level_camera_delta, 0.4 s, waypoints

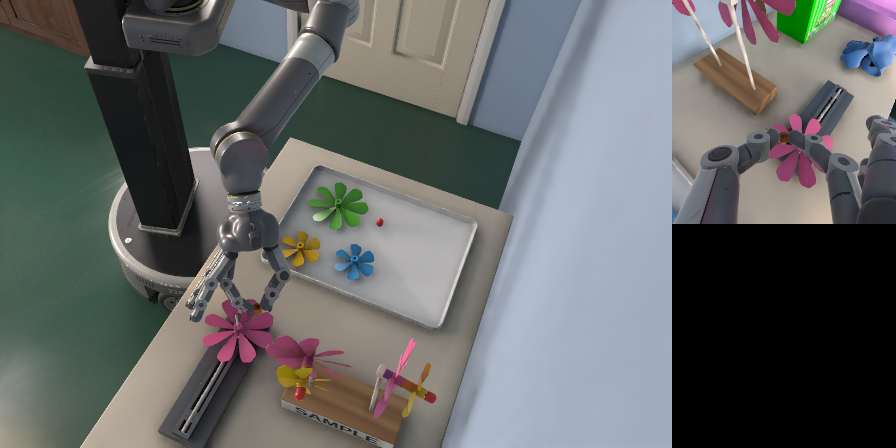R -98 983 543, 12 74 -66, -97 -4 -23, 10, tips 0 -18 176, 30 111 168, 0 16 178, -30 117 164. Camera 1120, 4 80 59, 100 -5 0

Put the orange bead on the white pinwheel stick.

R461497493500498500490t500503499i500500500m500497499r500500500
